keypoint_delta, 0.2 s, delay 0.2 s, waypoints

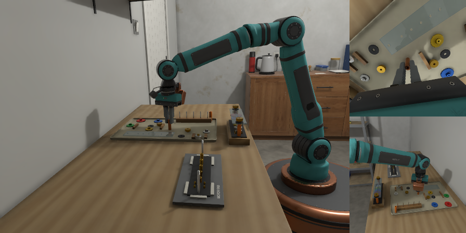R -38 312 1029, 0 100 0, -86 0 51, 13. Camera 1160, -1 27 96, 100 5 0

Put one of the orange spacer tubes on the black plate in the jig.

R501483500488501506510501493
